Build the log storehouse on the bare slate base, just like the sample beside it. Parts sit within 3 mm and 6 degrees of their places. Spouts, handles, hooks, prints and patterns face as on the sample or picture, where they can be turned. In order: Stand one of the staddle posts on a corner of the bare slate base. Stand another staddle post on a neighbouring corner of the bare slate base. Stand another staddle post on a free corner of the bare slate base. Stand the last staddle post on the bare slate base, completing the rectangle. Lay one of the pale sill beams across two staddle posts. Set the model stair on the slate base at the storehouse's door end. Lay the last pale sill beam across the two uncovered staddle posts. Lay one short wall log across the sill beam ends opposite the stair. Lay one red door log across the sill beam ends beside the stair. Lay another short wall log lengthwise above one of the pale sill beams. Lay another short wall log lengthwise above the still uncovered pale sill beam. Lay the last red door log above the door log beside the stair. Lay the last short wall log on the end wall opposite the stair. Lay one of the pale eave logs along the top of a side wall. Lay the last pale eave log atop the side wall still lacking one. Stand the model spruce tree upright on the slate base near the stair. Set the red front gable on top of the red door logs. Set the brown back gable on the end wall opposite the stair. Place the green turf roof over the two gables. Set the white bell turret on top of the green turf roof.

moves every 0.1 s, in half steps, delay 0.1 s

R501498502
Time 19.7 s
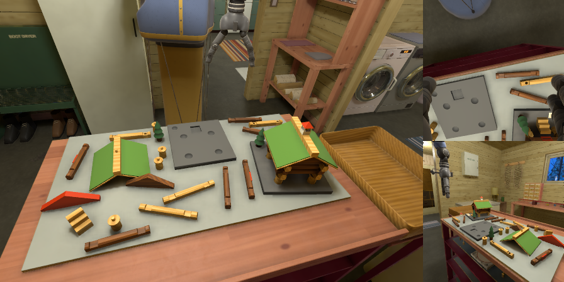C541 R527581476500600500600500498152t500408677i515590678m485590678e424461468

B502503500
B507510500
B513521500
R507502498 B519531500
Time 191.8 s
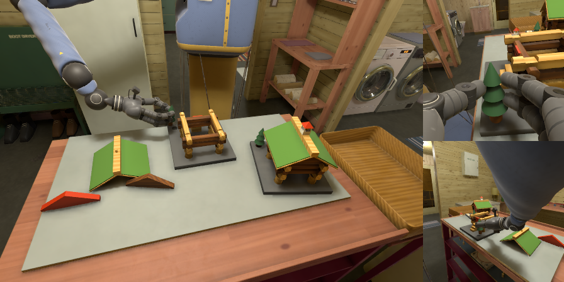C541 R464625435591533525521515403020t500479676i515518678m485524678e327539499

R512510511503520480500
R507516506501512488500
R505514503t500507498i500493498m500495499
R506504502501502498500t500506498i500494498m500496499
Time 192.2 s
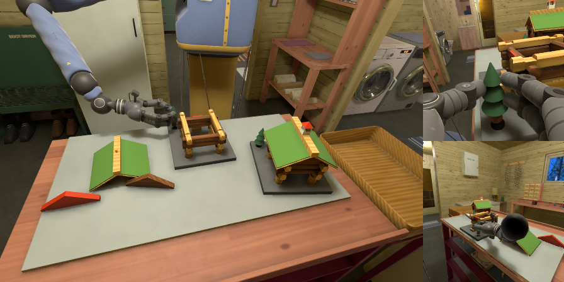C541 R465627437597519512510516402020t500479676i515518678m485524678e325546508

hold
R503496503500502500500
R501498502
R501498502
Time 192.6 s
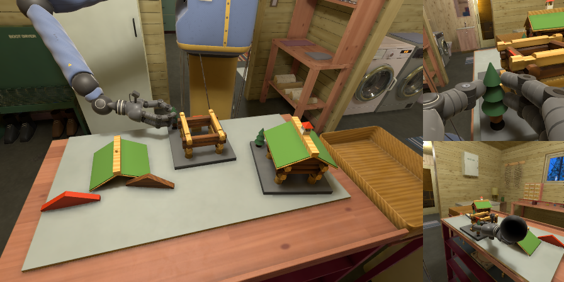C541 R466627437598518511509516402020t500479676i515518678m485524678e325546508

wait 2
R502498501
hold
R504498501
R504498501
hold
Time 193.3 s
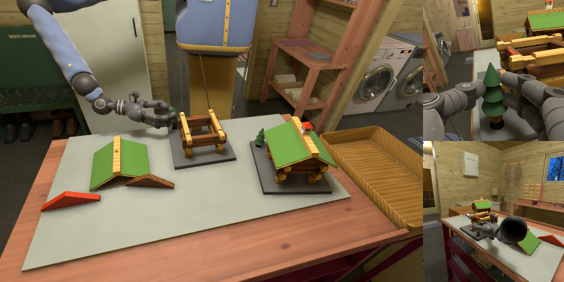C541 R466628437598518511508516402020t500479676i515518678m485524678e325547508

hold
R501502502498500499500
R499506504
R499510504498500501500
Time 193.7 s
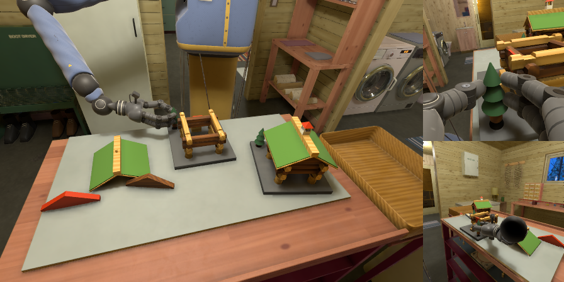C541 R466628437598518511509515402020t500479676i515518678m485524678e325547508

R499510502
R501510502
R503510503
R503508503498500499500
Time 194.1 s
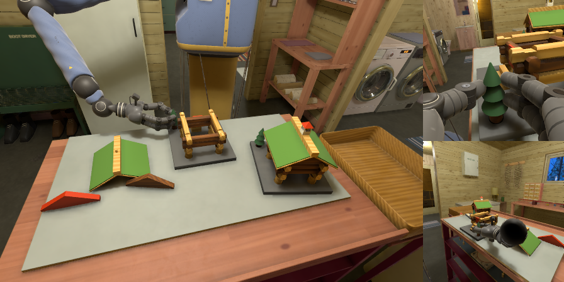C541 R465631437598518511508514401020t500479676i515518678m485524678e325548508

R501506502
R501504502
R502504501
hold
